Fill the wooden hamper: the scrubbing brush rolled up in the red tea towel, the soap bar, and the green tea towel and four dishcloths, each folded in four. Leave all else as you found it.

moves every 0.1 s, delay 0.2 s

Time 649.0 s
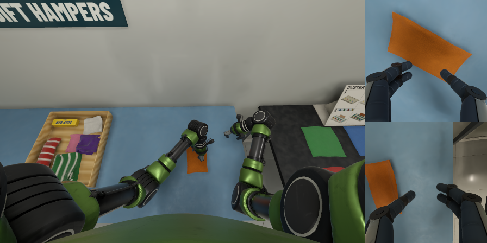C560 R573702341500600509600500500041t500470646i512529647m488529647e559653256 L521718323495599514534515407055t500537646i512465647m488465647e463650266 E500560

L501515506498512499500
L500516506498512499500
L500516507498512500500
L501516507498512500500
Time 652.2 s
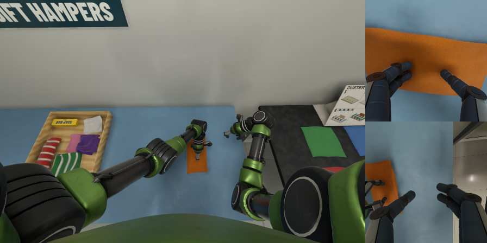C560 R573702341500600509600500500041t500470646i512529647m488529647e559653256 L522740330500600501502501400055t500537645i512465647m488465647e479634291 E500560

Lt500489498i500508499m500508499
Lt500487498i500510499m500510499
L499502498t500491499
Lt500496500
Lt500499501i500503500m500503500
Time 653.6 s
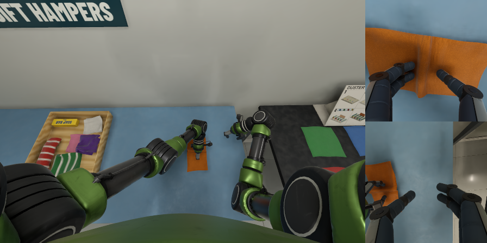C560 R573702341500600509600500500041t500470646i512529647m488529647e559653256 L523740330500600501502501400043t500530645i512469646m488469646e479634291 E500560

Lt500505501i500499500m500499500
Lt500496500i500503500m500503500
Lt500487498i500510499m500510499
Lt500479494i500516497m500516497
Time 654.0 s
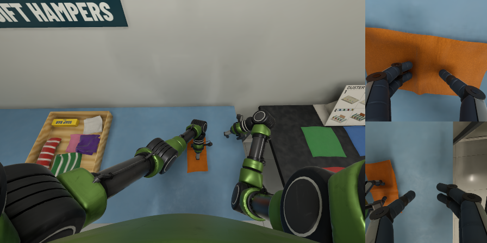C560 R573702341500600509600500500041t500470646i512529647m488529647e559653256 L523740330500600501502501400051t500534645i512466646m488466646e480634291 E500560

Lt500476492i500519495m500519495
Lt500486496i500513497m500513497
Lt500498501i500505500m500505500
Lt500504504i500500502m500500502
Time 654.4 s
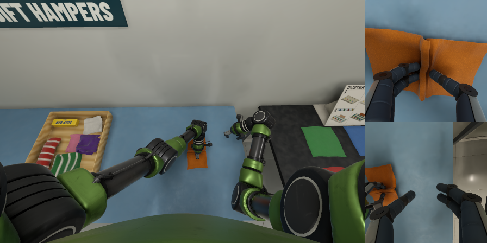C560 R573702341500600509600500500041t500470646i512529647m488529647e559653256 L522741330500600501503501400012t500511639i512482643m488482643e479634290 E500560

Lt500505503i500498502m500498502
Lt500509503i500494502m500493502
Lt500514503i500489502m500489502
Lt500515503i500488502m500488502
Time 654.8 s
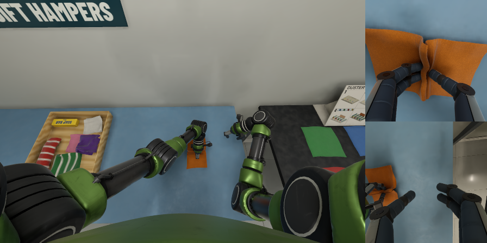C560 R573702341500600509600500500041t500470646i512529647m488529647e559653256 L523741330500600502502502400012t500514642i512484644m488484644e479635290 E500560

Lt500514503i500489502m500489502
Lt500512503i500492502m500492502
Lt500511502i500494501m500494501
hold
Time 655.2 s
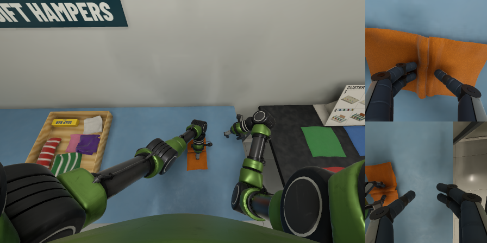C560 R573702341500600509600500500041t500470646i512529647m488529647e559653256 L523740330500600501502501400036t500526644i512473646m488473646e479634290 E500560

Lt500499500i500502500m500502500
Lt500490498i500508498m500508498
Lt500480495i500515497m500515497
Lt500476492i500519495m500519495
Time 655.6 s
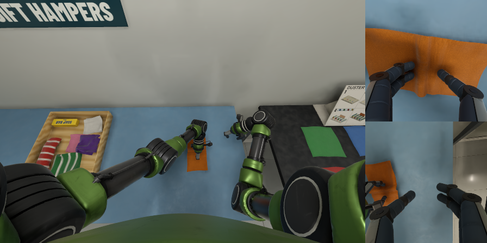C560 R573702341500600509600500500041t500470646i512529647m488529647e559653256 L523740330500600501502501400043t500530645i512470647m488470647e479634291 E500560

Lt500485495i500512497m500512497
Lt500497500i500505500m500505500
Lt500503503i500501501m500500501
Lt500504503i500500501m500499501
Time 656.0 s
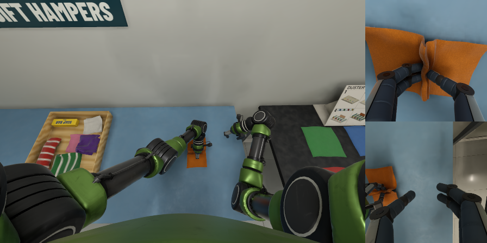C560 R573702341500600509600500500041t500470646i512529647m488529647e559653255 L522741330500600501502501400006t500509639i512486643m488486643e479634290 E500560

Lt500508503i500495502m500494502
Lt500513504i500490503m500490503
Lt500514503i500489502m500489502
Lt500513503i500489502m500490502
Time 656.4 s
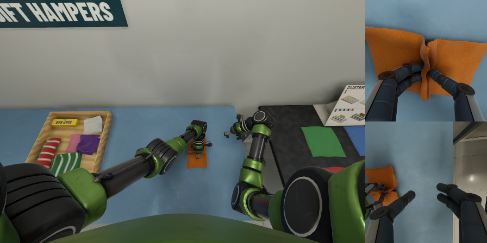C560 R573702341500600509600500500041t500470646i512529647m488529647e559653256 L523740330500600502502502400013t500515643i512484644m488484644e479635290 E500560

Lt500511502i500491501m500492501
Lt500510502i500493501m500493501
Lt500509502m500495501
Lt500499500i500501500m500501500
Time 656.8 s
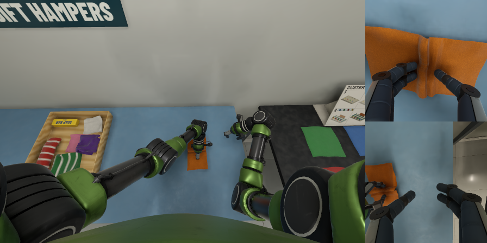C560 R573702341500600509600500500041t500470646i512529647m488529647e559653256 L523740330500600501502501400034t500525645i512473646m488474646e479635290 E500560

Lt500488497i500510498m500510498
Lt500479493i500517495m500518495
Lt500476491i500520494m500520494
Lt500486495i500513497m500512497
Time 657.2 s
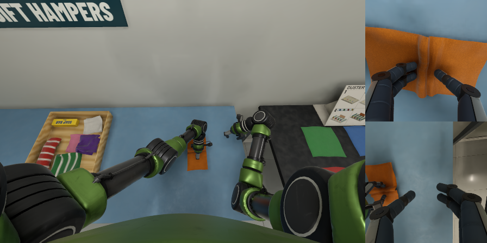C560 R573702341500600509600500500041t500470646i512529647m488529647e559653256 L523740330500600501502501400027t500521643i512477645m488477645e479634290 E500560

Lt500498501i500504501m500504501
Lt500502503i500501502m500501502
Lt500505503i500498501m500498501
Lt500511504i500493502m500492502
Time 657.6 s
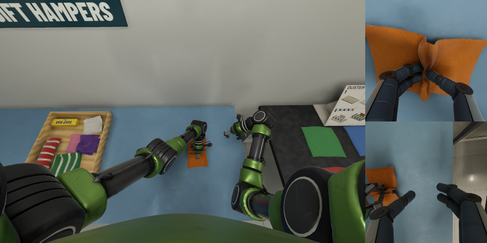C560 R573702341500600509600500500041t500470646i512529647m488529647e559653255 L522741330500600501502501400003t500508640i512488644m488488643e479634290 E500560

Lt500514504i500489502m500489502
Lt500513504i500489503m500489503
Lt500512503i500491502m500491502
Lt500510503i500493502m500493502
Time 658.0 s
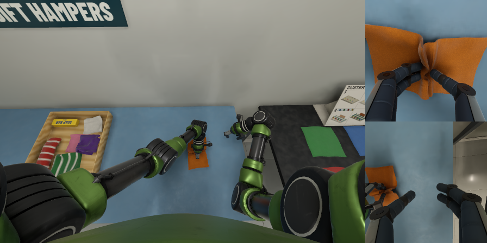C560 R573702341500600509600500500041t500470646i512529647m488529647e559653256 L523740330500600502502502400018t500517644i512482645m488482645e479635290 E500560

Lt500509502i500494501m500494501
Lt500508502m500496501
hold
Lt500503501i500499500m500499500
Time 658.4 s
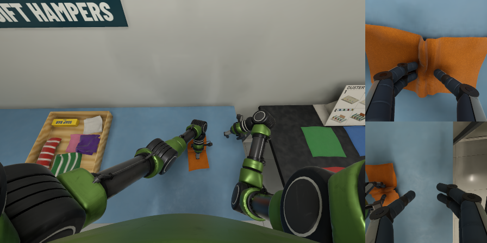C560 R573702341500600509600500500041t500470646i512529647m488529647e559653256 L523740330500600501502501400032t500524645i512475647m488475647e479635290 E500560

Lt500495499i500505499m500504499
Lt500489497i500509498m500509498
Lt500486495i500512497m500511497
Lt500490497
Lt500496499i500505499m500504499
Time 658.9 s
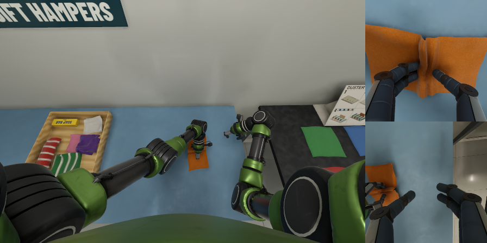C560 R573702341500600509600500500041t500470646i512529647m488529647e559653256 L523740330500600501502501400021t500518644i512479645m488480645e479634291 E500560

Lt500501502i500500501m500500501
Lt500503502
Lt500503502i500498502m500498502
Lt500505502i500497502m500497502
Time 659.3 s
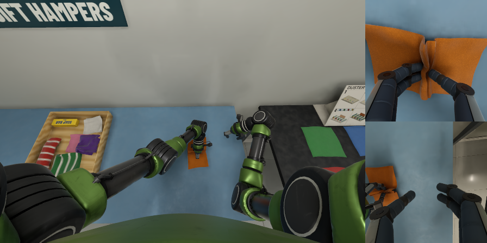C560 R573702341500600509600500500041t500470646i512529647m488529647e559653255 L523740330500600502502502400011t500513642i512485644m488485644e479635290 E500560

L498501498501500500500t500508503i500495502m500495502
Lt500506502i500497501m500497501
L498502498t500506502i500497501m500497501
L498502498501500500500t500505502i500498501m500498501
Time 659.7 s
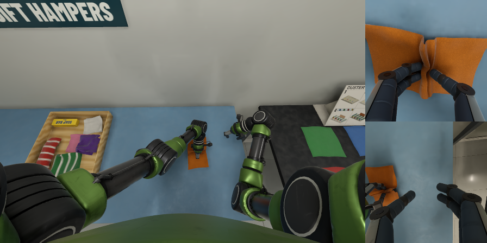C560 R573702341500600509600500500041t500470646i512529647m488529647e559653256 L523740330500600502502502400016t500516644i512483646m488483646e479635290 E500560

Lt500501500i500501500m500500501
Lt500495499i500505499m500504499
L498503498501500500500t500491497i500508498m500508498
Lt500491497i500508498m500508498
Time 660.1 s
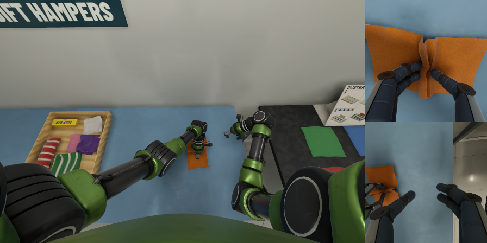C560 R573702341500600509600500500041t500470646i512529647m488529647e559653256 L523740330500600503502503400017t500516644i512482646m488482646e478636289 E500560

L498502498502500500500t500493498i500507498m500507498
Lt500494499
Lt500495499i500505499m500505499
L498501498501500500500
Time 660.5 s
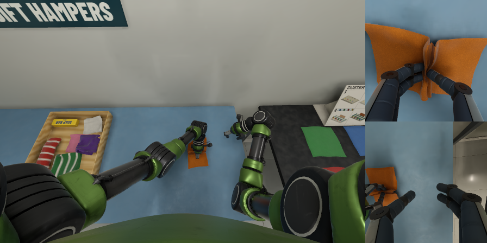C560 R573702341500600509600500500041t500470646i512529647m488529647e559653256 L523741330500600505502505400003t500509642i512489644m488489644e478637288 E500560

L498502498502500500500t500495498i500506498
L498502498502500500500t500494498m500506498
L498502498502500500500
L498503498503500500500
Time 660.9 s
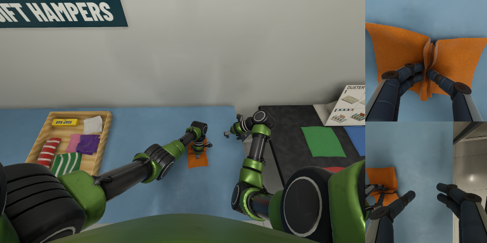C560 R573702341500600509600500500041t500470646i512529647m488529647e559653256 L523740330500600506502506400002t500509642i512489645m488489645e477638286 E500560

Li500506498
hold
hold
hold
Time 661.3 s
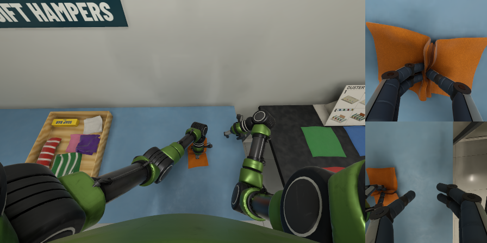C560 R573702341500600509600500500041t500470646i512529647m488529647e559653256 L523741330500600509502509400002t500508642i512489645m488489645e476640284 E500560

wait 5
L498499499
L498495499
L498492499
L499489499i500506498m500506498
L499488499t500494498
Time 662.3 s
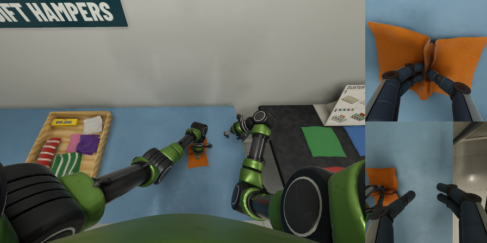C560 R573702341500600509600500500041t500470646i512529647m488529647e559653256 L522740330500600509502509400001t500508642i512489645m488489645e475640283 E500560

L499486499
L499486499502500500500m500506498
L499485499503500500500i500507498
L500484499504500500500
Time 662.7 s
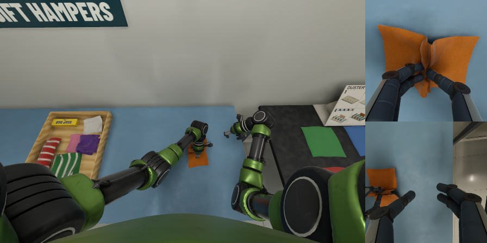C560 R573702341500600509600500500041t500470646i512529647m488529647e559653255 L522735330500600509502509400001t500508643i512489645m488490645e473642280 E500560

L499483499504500500500t500493497
L499482499504500500500
L499482498504500500500
L499482499504500500500m500507498
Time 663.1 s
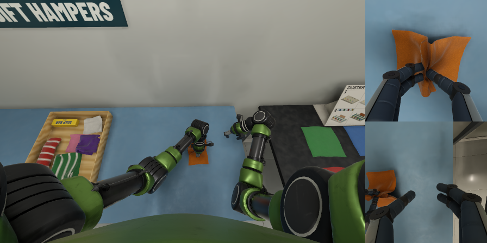C560 R573702341500600509600500500041t500470646i512529647m488529647e559653255 L522729330500599514502514401001t500508643i512489646m488490645e470645276 E500560

L499482498503499500500
L499482499503496499500i500508497
L499481499502493499500
L499481499502491499500
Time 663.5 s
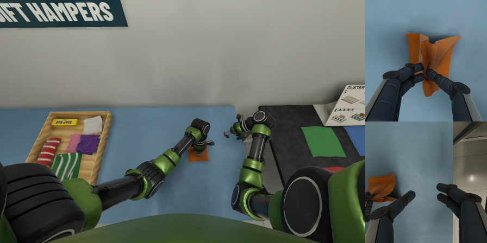C560 R573702341500600509600500500041t500470646i512529647m488529647e559653256 L522723330500598518503518402001t500508643i512489646m488491645e468647272 E500560

L499481499502491498500
L499481499502491498500
L499481499502490498500
L500480499502490498500
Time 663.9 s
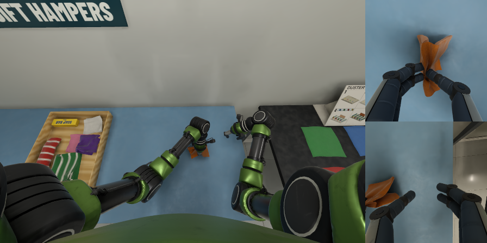C560 R573702341500600509600500500041t500470646i512529647m488529647e559653256 L522716330500598521514521403001t500508643i512490646m488490645e465648269 E500560

L499482499501491498500
L499488499501494499500
L499494499
hold
